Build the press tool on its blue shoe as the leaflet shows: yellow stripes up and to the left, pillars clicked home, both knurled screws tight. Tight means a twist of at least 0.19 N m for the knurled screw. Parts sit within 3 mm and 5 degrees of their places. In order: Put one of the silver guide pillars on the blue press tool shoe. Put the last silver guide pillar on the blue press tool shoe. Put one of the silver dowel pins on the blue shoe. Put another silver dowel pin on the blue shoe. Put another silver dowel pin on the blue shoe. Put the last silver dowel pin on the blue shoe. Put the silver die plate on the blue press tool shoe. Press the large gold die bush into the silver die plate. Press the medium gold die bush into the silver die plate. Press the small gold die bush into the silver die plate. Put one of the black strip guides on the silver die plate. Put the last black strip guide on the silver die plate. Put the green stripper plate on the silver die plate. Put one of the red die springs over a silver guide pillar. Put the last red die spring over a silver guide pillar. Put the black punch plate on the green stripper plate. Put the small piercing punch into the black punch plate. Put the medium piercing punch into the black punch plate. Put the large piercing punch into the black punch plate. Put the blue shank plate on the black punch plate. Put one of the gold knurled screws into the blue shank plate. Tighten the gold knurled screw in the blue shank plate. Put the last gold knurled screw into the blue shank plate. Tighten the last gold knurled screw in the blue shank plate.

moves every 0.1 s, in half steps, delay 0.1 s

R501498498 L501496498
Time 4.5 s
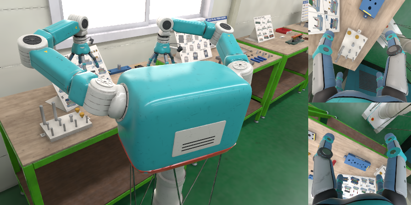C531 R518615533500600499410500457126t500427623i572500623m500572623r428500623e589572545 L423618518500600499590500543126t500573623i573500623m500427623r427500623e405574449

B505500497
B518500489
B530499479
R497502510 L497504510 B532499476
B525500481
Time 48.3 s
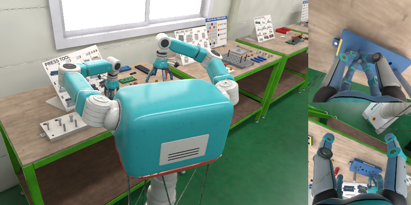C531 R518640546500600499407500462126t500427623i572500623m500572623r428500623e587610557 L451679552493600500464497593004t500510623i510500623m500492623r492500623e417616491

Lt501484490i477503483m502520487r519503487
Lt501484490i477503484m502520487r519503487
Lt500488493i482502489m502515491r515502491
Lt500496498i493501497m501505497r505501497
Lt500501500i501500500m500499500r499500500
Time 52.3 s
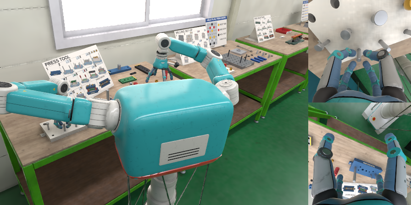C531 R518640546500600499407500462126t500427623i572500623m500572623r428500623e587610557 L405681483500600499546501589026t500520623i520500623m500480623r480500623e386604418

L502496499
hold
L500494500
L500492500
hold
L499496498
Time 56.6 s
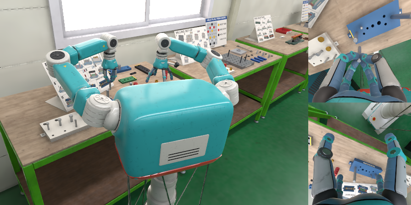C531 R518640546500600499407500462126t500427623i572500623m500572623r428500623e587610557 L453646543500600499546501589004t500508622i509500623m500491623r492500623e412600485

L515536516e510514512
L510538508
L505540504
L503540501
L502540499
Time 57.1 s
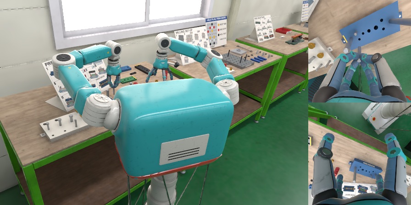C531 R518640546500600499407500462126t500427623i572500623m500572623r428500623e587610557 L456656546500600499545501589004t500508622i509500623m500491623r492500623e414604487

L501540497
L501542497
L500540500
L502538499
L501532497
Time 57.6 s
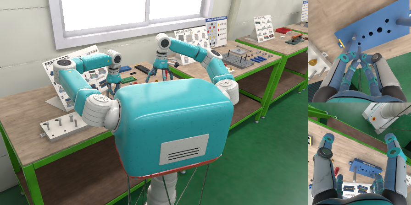C531 R518640546500600499407500462126t500427623i572500623m500572623r428500623e587610557 L456668546500600499546501589004t500508622i509500623m500491623r492500623e413610488

L501518497
Lm501522485
Lt500486492m501522485
Lm501522485
Lm501522485
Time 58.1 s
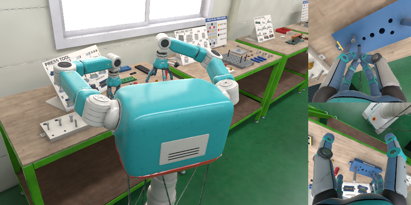C531 R518640546500600499407500462126t500427623i572500623m500572623r428500623e587610557 L456672546500600499546501589004t500508623i509500623m500491623r492500623e413613488

L500500500m501522484
L498504501498500501500m501522484
L500506500496500500500m501522485
L500506500m501521485
L500508500t500486491m501521485
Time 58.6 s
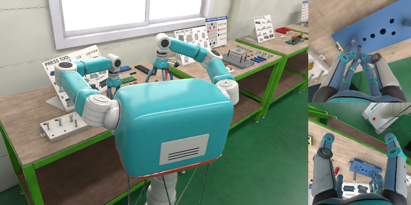C531 R518640546500600499407500462126t500427623i572500623m500572623r428500623e587610557 L455673546500600497546503589004t500508623i509500623m500491622r492500623e414614489

L501508497m501521485
L501504497i476501484m501521485r523501485
Li476501484m502522485r523501485
Li476501484m502522485r523501485
Li476501484m502522485r523501485
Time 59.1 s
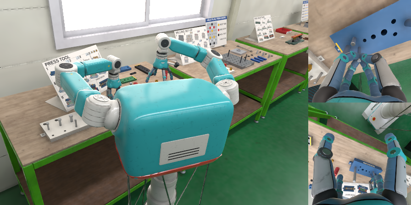C531 R518640546500600499407500462126t500427623i572500623m500572623r428500623e587610557 L455675546500600497546502589004t500508623i509500623m500491622r492500624e414615489

Li476501484m502522485r523501485
L502506499i476501484m502522485r523501485
L502516499i476501484m502522485r523501485
L501520497i476501484m502522485r523501485
L499518498i476501484m502522485r523501485
L502510499i476501484m502522485r523501485
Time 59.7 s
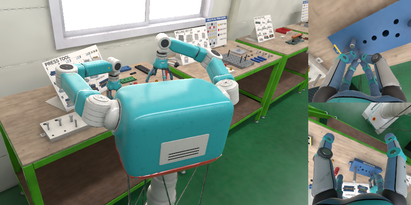C531 R518640546500600499407500462126t500427623i572500623m500572623r428500623e587610557 L455679546500600497545503589004t500508623i509500623m500491622r492500624e414617489

Lt501486491i476501484m502522485r523501485
Lt501486491i476501484m502522485r522501485
Lt501486491i476501484m502522485r522501485
Lt500489493i481501489m502517489r518501489
Lt500496498i493500497m501506497r506500497
Lt500501500i501500500m500499500r499500500
Lt500502500i502500500m500498500r498500500
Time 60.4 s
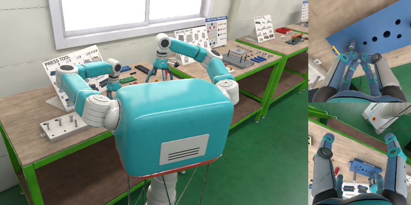C531 R518640546500600499407500462126t500427623i572500623m500572623r428500623e587610557 L456680546500600497546502589005t500509623i510500624m500490623r491500624e415617489

Lt500503500i503500500m500497500r497500500
Lt500504500i504500500m500496500r496500500
Lt500509500i509500499m500491500r489500499
Li507500499m500493500r491500499
hold
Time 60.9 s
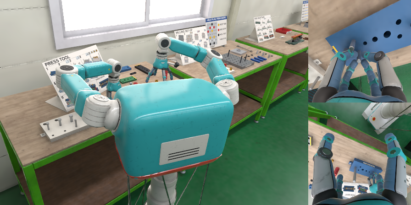C531 R518640546500600499407500462126t500427623i572500623m500572623r428500623e587610557 L456680546500600497546503589019t500516623i516500623m500484623r485500623e415617489

Lr497500500
L499494498
L499480498
L501462497
L501446497
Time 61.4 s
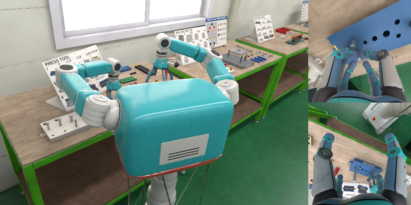C531 R518640546500600499407500462126t500427623i572500623m500572623r428500623e587610557 L455678546500600497546503589026t500520623i520500623m500480623r480500623e414617489

L501434497
L500418496
L496408491500496500500
L479418468500486500500
L460440445500476500500
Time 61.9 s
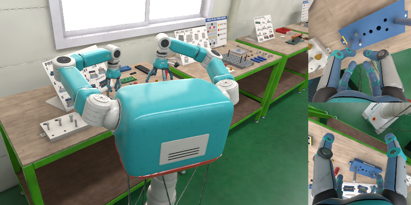C531 R519640546500600499407500462126t500427623i572500623m500572623r428500623e587610557 L454656544500600498541502591026t500520623i520500623m500480623r480500623e412605486

L447476429500470500500
L443506422501466502500
L441520419500464500500
L440520417500462500500
L440520417500464500500e453496412
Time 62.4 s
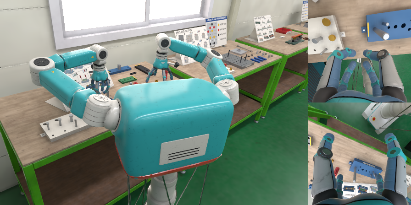C531 R518640546500600499407500462126t500427623i572500623m500572623r428500623e587610557 L438656523500600498510502599026t500520623i520500623m500480623r480500623e395603465

L441520419500464500500e459490407
L441520419500464500500e464498404
L441520419500464500500e473500406
L444524424500466500500e481496408
L451528434500470500500
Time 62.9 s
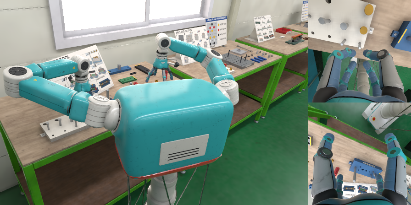C531 R518640546500600499407500462126t500427623i572500623m500572623r428500623e587610557 L422663501500600499476501597026t500520623i520500623m500480623r480500623e387602439

L463536450500478500500
L477542467500486500500
L489546483
L495548492498498501500
L498544497500498500500
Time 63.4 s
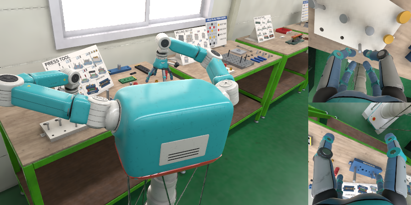C531 R518640546500600499407500462126t500427623i572500623m500572623r428500623e587610557 L416675493500600499465501594026t500520623i520500623m500480623r480500623e385605430

L500538500
L502520499
L502504499
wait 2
L500498500
L499498503
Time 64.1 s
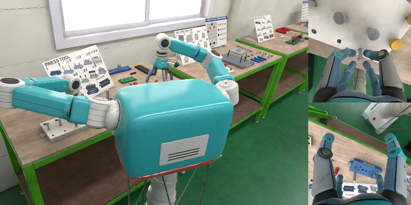C531 R518640546500600499407500462126t500427623i572500623m500572623r428500623e587610557 L416681493501600499464501593026t500520623i520500623m500480623r480500623e385607431

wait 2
L502496499
hold
Lt500496500i496500500m500504500r504500500
Lt500495500
Li495500500m500504500r505500500
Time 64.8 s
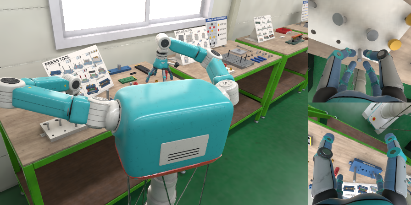C531 R518640546500600499407500462126t500427623i572500623m500572623r428500623e587610557 L416680494501600499464501593023t500518623i519500623m500482623r481500623e385607432

Lt500495500i495500500m500505500r505500500
Lt500495500i495500500m500505500r505500500
Li495500500m500505500r505500500
Lt500495500i495500500m500505500r505500500
Lt500495500i495500500m500505500r505500500
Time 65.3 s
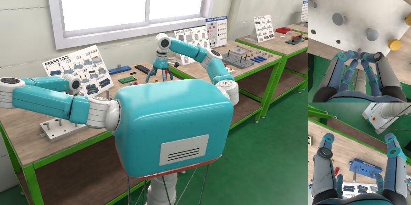C531 R518640546500600499407500462126t500427623i572500623m500572623r428500623e587610557 L416680494501600499464501593010t500511623i512500623m500487623r487500623e385607432

Lt500498500i494500500m500503500r505500500
Lt500497499i495500498m500505498r504500498
Lt500491494i487500492m500514492r513500492
Lt500485491i479500486m500521486r520500486
L502496499t500484490i477500484m500523484r522500485
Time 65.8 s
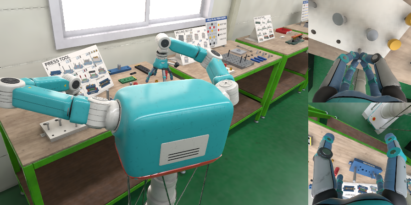C531 R518640546500600499407500462126t500427623i572500623m500572623r428500623e587610557 L416680494501600499464501593005t500508623i509500624m500490624r491500623e385607432

L502480499
L502460499
L501440497t500486491
L502426499
L512416511
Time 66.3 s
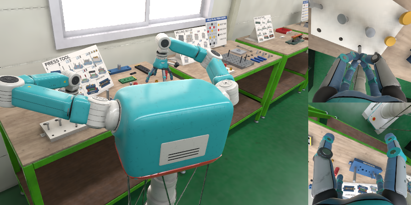C531 R518640546500600499407500462126t500427623i572500623m500572623r428500623e587610557 L416671494500600499464501593004t500508623i509500623m500490623r492500623e386603430

L526414529e508474535
L546440553e510482567
L564472573e515498597
L571492580e522514612
L571496580e532510608
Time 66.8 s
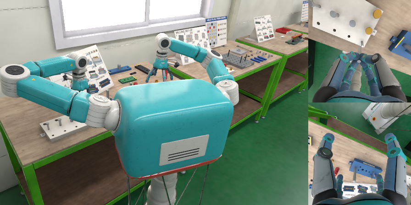C531 R518640546500600499407500462126t500427623i572500623m500572623r428500623e587610557 L425657505501600499464501593004t500508623i509500623m500490623r492500623e388600443

L574498581
L574498581
L571496580
L572496582
L574496581
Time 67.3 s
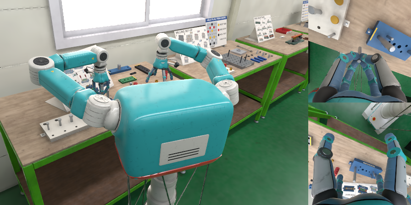C531 R518640546500600499407500462126t500427623i572500623m500572623r428500623e587610557 L446656530500600499464501593004t500508623i509500623m500490623r492500623e403603476

L574498581
L572498579
L570498579
L566504574
L558512565
